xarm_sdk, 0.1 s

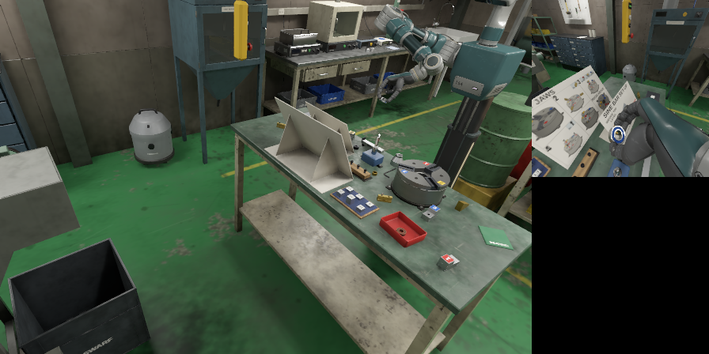R 494 -108 1138, 57 11 -81, 18 -98 0, 28, tips 15 24 124, 23 66 125, 6 67 125, -10 43 56, -22 42 51. Base. Camera 1641 750 1618, -45 -68 -58, -86 51 6
arm.set_servo_cartesian([493.8, -107.5, 1138.0, -179.8, -35.5, 10.4])
arm.set_gripper_position(244)
arm.move_thumb(14.5, 24.1, 124.3)
arm.move_index(23.2, 66.2, 125.5)
arm.move_middle(6.0, 67.2, 125.2)
arm.move_ring(-10.1, 42.9, 56.2)
arm.move_little(-21.8, 41.5, 51.0)
base.move(0.0, 0.0, 0.0)

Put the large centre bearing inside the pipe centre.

arm.set_servo_cartesian([493.8, -108.0, 1138.0, -179.7, -35.4, 10.4])
arm.set_gripper_position(110)
arm.move_thumb(16.4, 39.8, 120.4)
arm.move_index(22.8, 58.5, 123.5)
arm.move_middle(5.9, 58.7, 122.4)
arm.move_ring(-10.3, 43.1, 56.0)
arm.move_little(-21.3, 40.8, 50.9)
base.move(8.6, 33.4, -0.9)
